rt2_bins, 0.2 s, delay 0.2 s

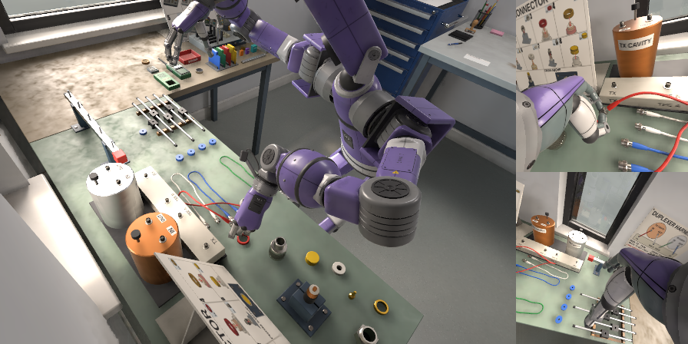R 472 -292 315, -2 14 -99, 99 14 0, 96, tips 15 -12 123, 21 106 124, 4 106 125, -13 107 122. L 514 132 47, 22 -19 -96, -66 -75 0, 2, tips 18 -34 106, 20 -57 108, 6 -45 62, -10 -43 55. Base. Camera 713 503 720, -38 -57 -73, -88 45 11

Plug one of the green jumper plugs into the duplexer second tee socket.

0 128 128 128 128 128 128 0 128 128 128 128 128 128 128 128 128 128 128 128 146 136 133 113 105 149 255 128 128 127 128 128 127 128 128 128 128 128 128 128 128 128
